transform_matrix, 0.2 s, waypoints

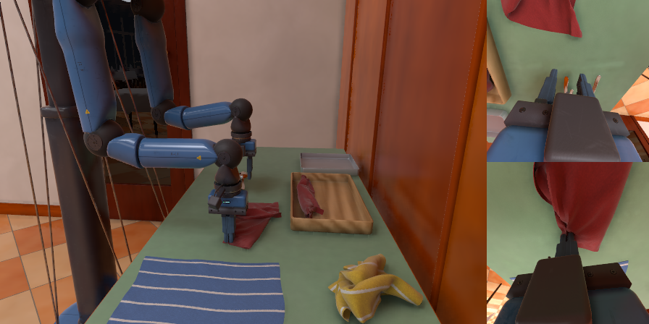R 422 -227 14, 0 0 -100, 100 -1 0, 2. L 415 91 74, 0 1 -100, -100 1 0, 41. Base. Camera 568 -1043 468, -12 95 -29, 99 13 -1
right matrix: 0.006 1.000 0.003 0.422 1.000 -0.006 0.001 -0.227 0.001 0.003 -1.000 0.014; gripper: 0.002
left matrix: -0.006 -1.000 0.004 0.415 -1.000 0.006 0.009 0.091 -0.009 -0.004 -1.000 0.074; gripper: 0.041
base: 0.000 0.000 0.000

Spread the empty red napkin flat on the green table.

right matrix: 0.006 1.000 -0.004 0.421 1.000 -0.006 0.001 -0.227 0.001 -0.004 -1.000 0.011; gripper: 0.000
left matrix: -0.005 -1.000 0.003 0.421 -1.000 0.005 0.003 0.044 -0.003 -0.003 -1.000 0.075
